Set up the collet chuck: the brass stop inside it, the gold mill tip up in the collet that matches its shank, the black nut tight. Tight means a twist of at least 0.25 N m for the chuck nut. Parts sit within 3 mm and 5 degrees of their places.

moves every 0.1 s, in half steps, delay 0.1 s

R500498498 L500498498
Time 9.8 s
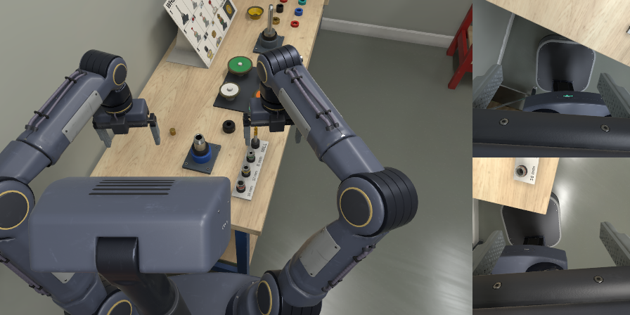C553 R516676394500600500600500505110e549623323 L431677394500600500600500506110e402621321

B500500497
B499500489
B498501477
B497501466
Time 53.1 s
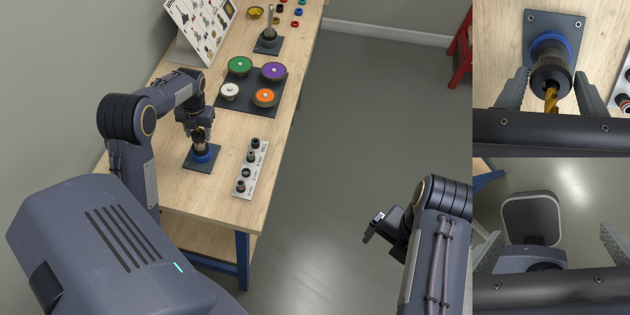C553 R572676320500600500572500430110e542623247 L463726438500600500599500487053e444630372

L500498497500374500500
L500498497500372500500
L499498499500374500500
L499498499500372500500e538500494
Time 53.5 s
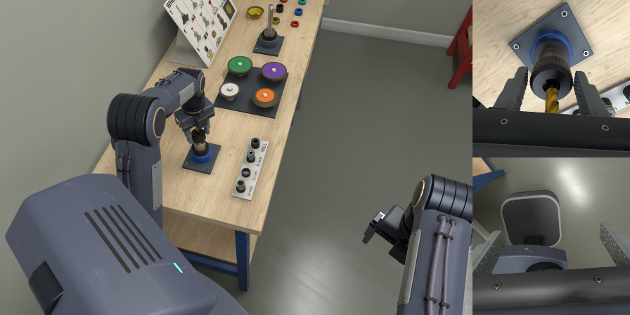C553 R572676320500600500572500430110e542623247 L463726438500600500573500568053e449629371

L500498497500376500500
L500498497500376500500
L499498499500376500500
L499498499500374500500
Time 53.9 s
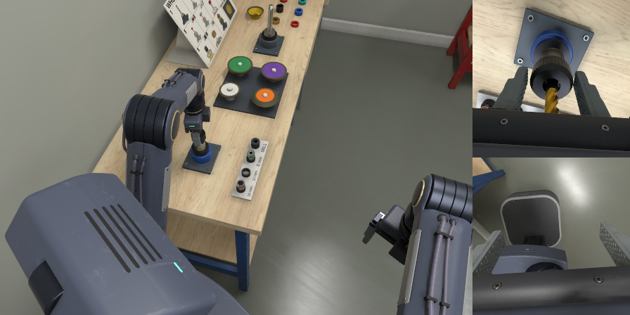C553 R572676320500600500572500430110e542622247 L463726438500600500493500600053e456630370

L501498499501372501500
L500498497501376501500
L500498497500392500500
L499498499500412500483
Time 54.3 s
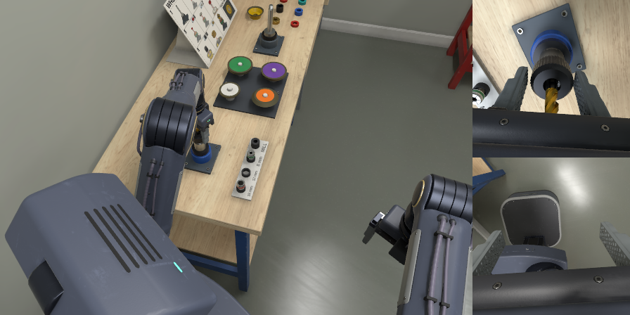C553 R572676320500600500572500430110e542622247 L463726438500600500418500557053e465631369

L499498499500448500500
hold
L499500499
hold
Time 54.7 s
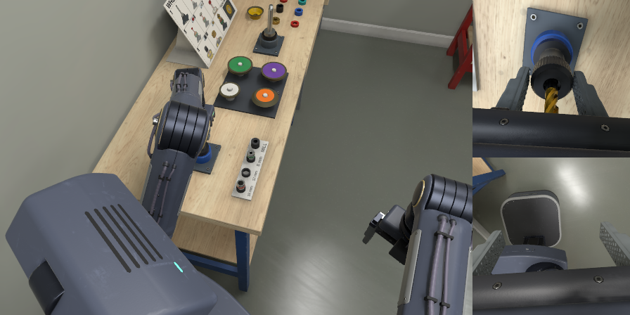C553 R572676320500600500572500430110e542622247 L463726438500600500402500519046e469633368

hold
hold
hold
L499500499500530500500
L499500499500564500500
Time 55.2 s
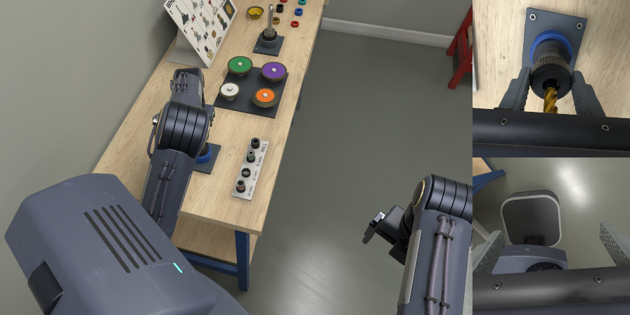C553 R572676320500600500572500430110e542622247 L463726438500600500402500520045e469633368

L499500499500596500500
L499500499500614500500
L499500499500626500500
L499500499500628500500
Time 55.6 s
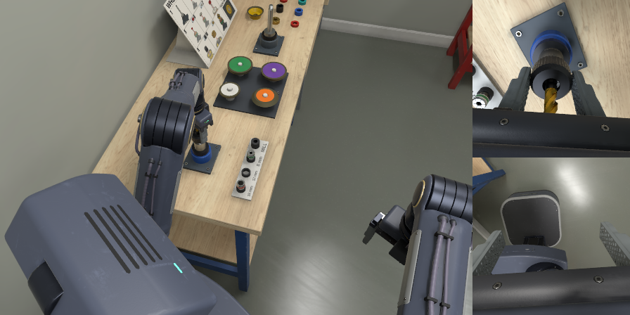C553 R572676320500600500572500430110e542622247 L463726438500600500438500579045e463631369

L499500499500626500500
L499500499500624500500
L500500497499628499500
L500500497499628499500
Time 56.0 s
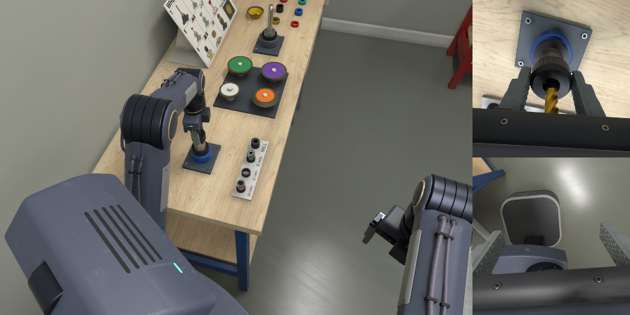C553 R572676320500600500572500430110e542622247 L463726439500600500511500599045e454629370

L500500497499626499500
L500500497499626499500
L500500497500626500500
L500500497500628500500
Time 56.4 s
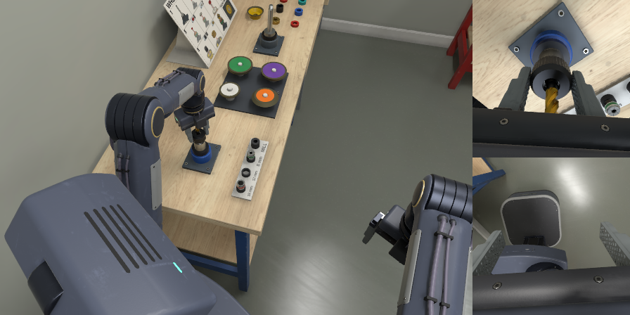C553 R572676320500600500572500430110e542622247 L463726439500600500591500542045e447629371

L500500497500626500500
L500500497500628500500
L500500497500626500500
L500500497500628500500
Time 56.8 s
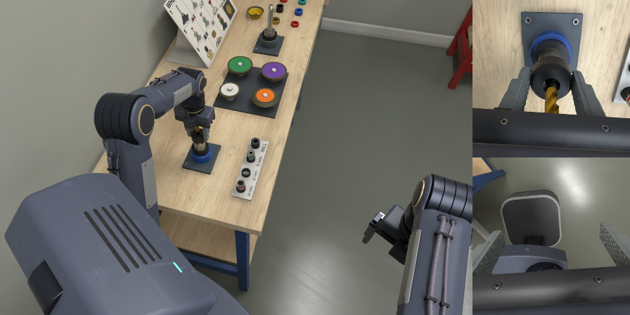C553 R572676320500600500572500430110e542622247 L463726439500600500590500456045e442630373

L500500497500628500500
L500500497500626500500
L500500497500628500500
L500500497500628500500
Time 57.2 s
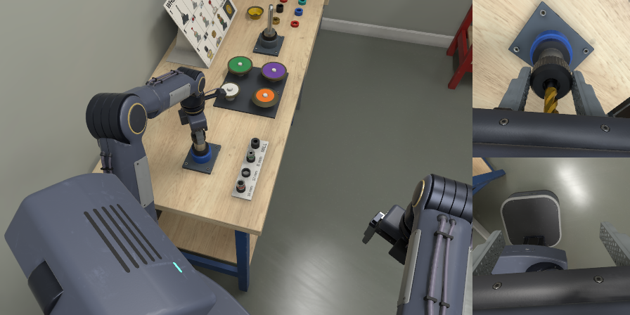C553 R572676320500600500572500430110e542622247 L463726439500600500521500402045e438630374

L500500497500626500500
L500500497500628500500
L500500497500626500500
L500500497500626500500
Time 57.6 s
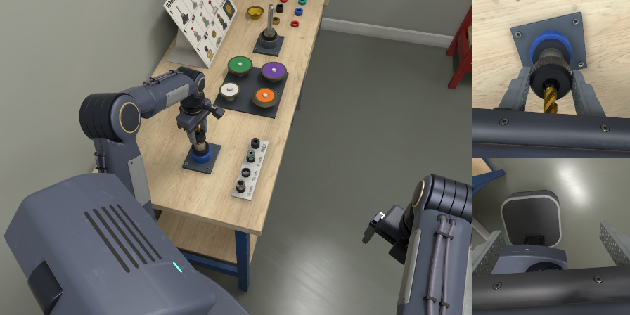C553 R572676320500600500572500430110e542622247 L463726438500600500437500422045e434631375

L499500499500628500500
L499500499500624500500
L499500499500608500500
L499500499500586500510
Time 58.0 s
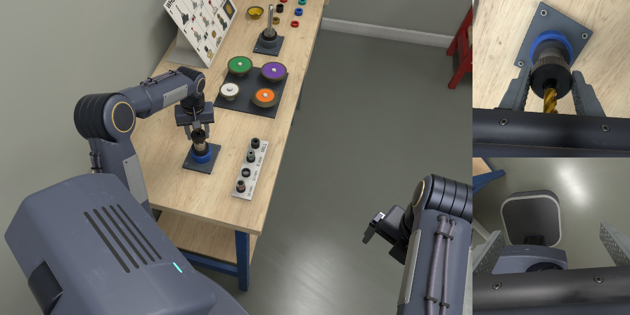C553 R572676320500600500572500430110e542622247 L463726438500600500400500498045e431632376

L500500497500550500507
L500500497500520500500
hold
hold
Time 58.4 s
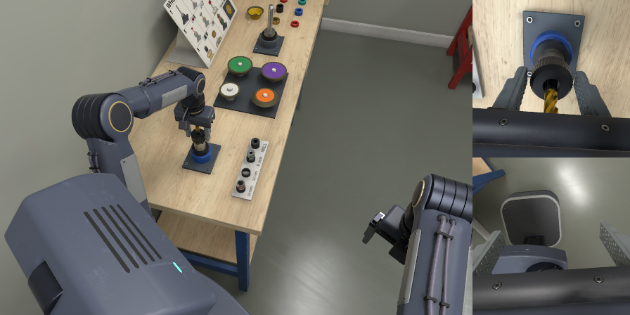C553 R572676320500600500572500430110e542622247 L463726438500600500404500529055e430633376

L499498499
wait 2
L499498499500466500500
L500498497500430500500
L501498499500402500500
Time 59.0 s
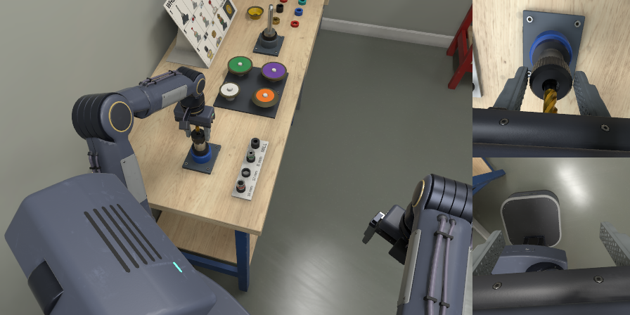C553 R572676320500600500572500430110e542622247 L463726438500600500404500527052e430633376

L500498497500384500500
L499498499500376500500
L499498499501374501500
L500498497500374500500e524494495
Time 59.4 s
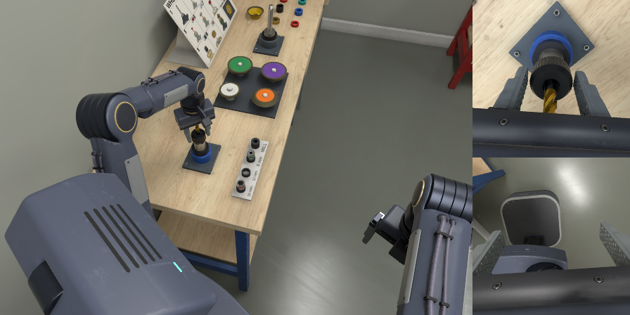C553 R572676320500600500572500430110e542622247 L463726438500600500415500447052e432632375

L500498497500376500500
L500498497500376500500
L499498499500372500500
L499500499500374500500
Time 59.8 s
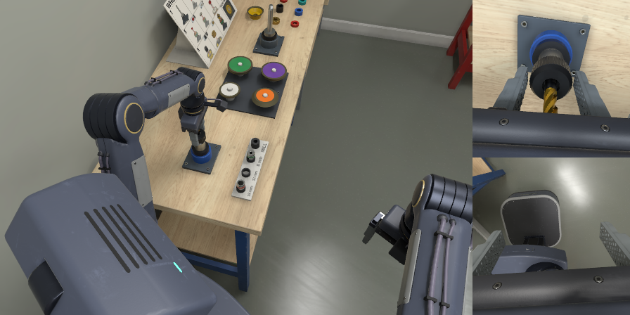C553 R572676320500600500572500430110e542622247 L463726438500600500487500401052e437631374

L499500499500376500500
L500498497500372500500
L500498497500374500500
L500498497500376500500
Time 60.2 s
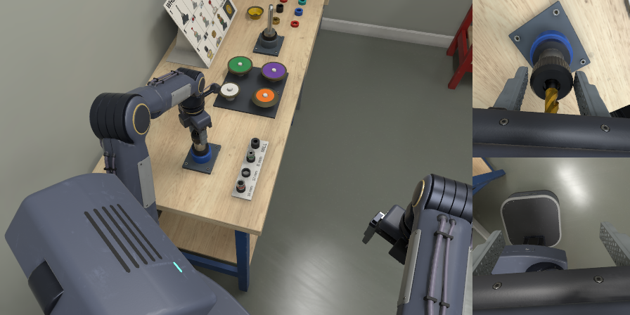C553 R572676320500600500572500430110e542622247 L462726439500600500570500428052e440630373

L500498497500376500500
L500498497500374500500
L500498497500374500500
L499498499500374500500
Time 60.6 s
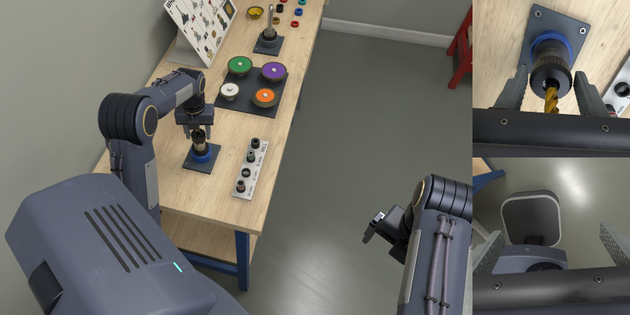C553 R572676320500600500572500430110e542622247 L463726438500600500600500508052e445629372

L499498499500374500500
L499500499500374500500
L500498497500374500500e538502494
L500498497500374500500
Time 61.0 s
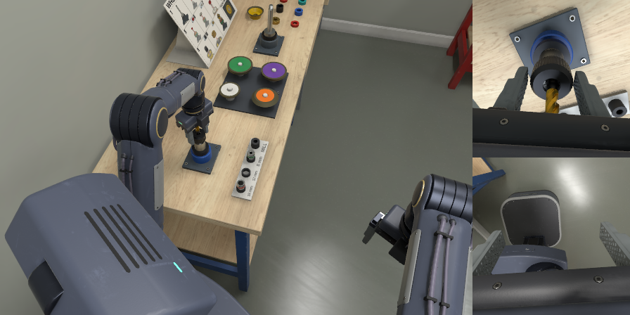C553 R572676320500600500572500430110e542622247 L462726438500600500556500583052e450629371

L501498499500374500500
L499500499500376500500
L499498499500374500500
L499498499501374501500
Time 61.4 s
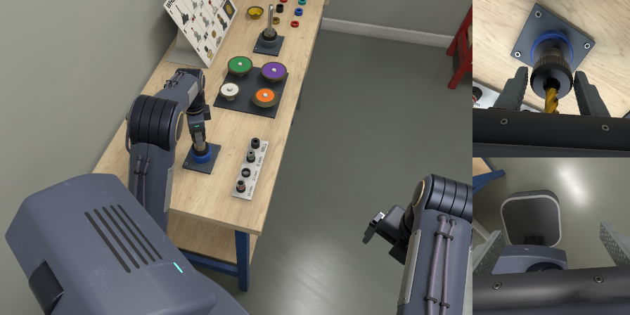C553 R572676320500600500572500430110e542623247 L463726438500600499471501596052e458630370

L499498499501380501500
L500500497500390500500
L500500497500412500483
L499498499500448500500
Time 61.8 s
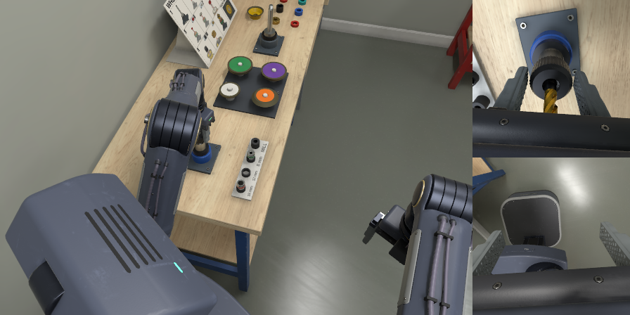C553 R572676320500600500572500430110e542623247 L463726438500600500409500542052e467632369

L499498499500480500500
hold
hold
hold
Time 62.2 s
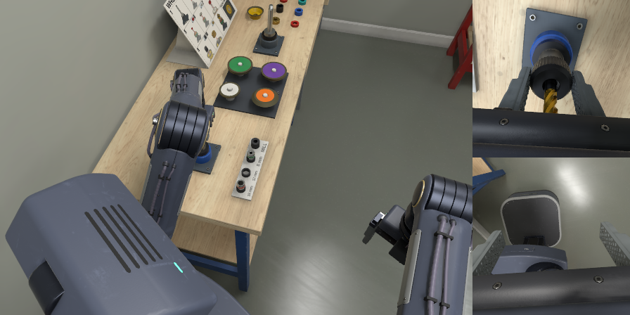C553 R572676320500600500572500430110e542622247 L463726438500600500402500519045e469633369

L500498497500530500500
L500498497500564500500
L499500499500596500500
L499500499500614500500
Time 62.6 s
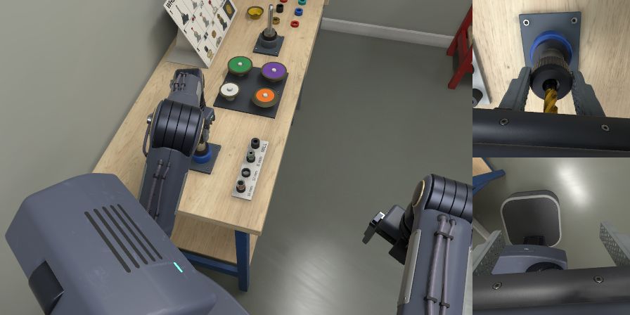C553 R572676320500600500572500430110e542622247 L463726438500600500412500547045e467632369

L499500499501624499500
L499500499501626499500
L500500497500626500500
L500500497500626500500
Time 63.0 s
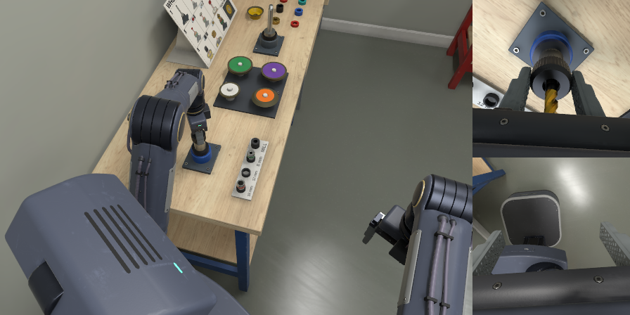C553 R572676320500600500572500430110e542622247 L463726438500600500478500598045e458630370

L500500497500628500500
L500500497499626499500
L500500497499626499500
L500500497500628500500
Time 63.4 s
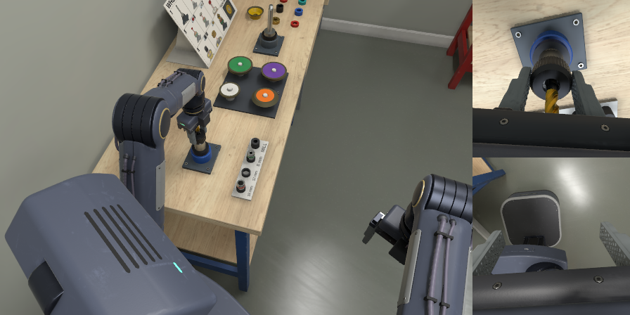C553 R572676320500600500572500430110e542623247 L463726439500600500563500577045e450629371

L500500497500626500500
L500500497500628500500
L500500497500628500500
L500500497500626500500
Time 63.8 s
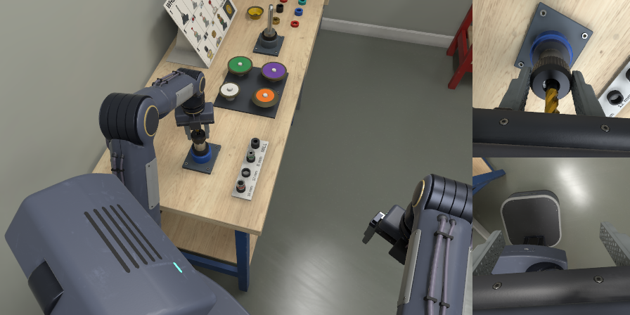C553 R572676320500600500572500430110e542623247 L463727439500600501600500499045e444630372

L500500497500628500500
L500500497500628500500
L500500497500628500500
L500500497500626500500
